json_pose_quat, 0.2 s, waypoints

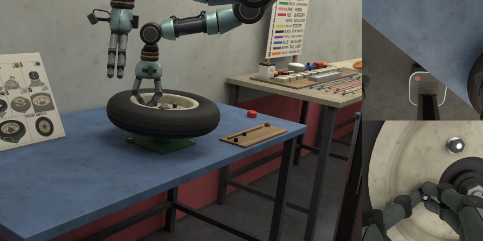R 578 -258 138, 0 1 -100, -98 -19 0, 1, tips 0 -10 145, 12 8 146, -12 9 146. L 638 90 314, 0 0 -100, 0 -100 0, 126, tips 0 75 145, 12 -74 147, -12 -74 147. Base. Camera 506 1303 528, -3 -96 -27, -100 1 9
{"right": {"position": [0.578, -0.258, 0.138], "rotation": [0.001, -0.770, 0.638, 0.003], "gripper": 0.001, "thumb": [0.000, -0.010, 0.145], "index": [0.012, 0.008, 0.146], "middle": [-0.012, 0.009, 0.146]}, "left": {"position": [0.638, 0.090, 0.314], "rotation": [0.001, -1.000, -0.001, 0.001], "gripper": 0.126, "thumb": [0.000, 0.075, 0.145], "index": [0.012, -0.074, 0.147], "middle": [-0.012, -0.074, 0.147]}, "base": [0.000, 0.000, 0.000]}

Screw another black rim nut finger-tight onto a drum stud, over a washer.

{"right": {"position": [0.578, -0.257, 0.138], "rotation": [0.001, -0.768, 0.640, 0.003], "gripper": 0.007, "thumb": [0.000, -0.014, 0.146], "index": [0.012, 0.011, 0.146], "middle": [-0.012, 0.013, 0.146]}, "left": {"position": [0.638, 0.091, 0.314], "rotation": [0.000, -1.000, 0.000, 0.001]}, "base": [0.001, 0.001, 0.001]}
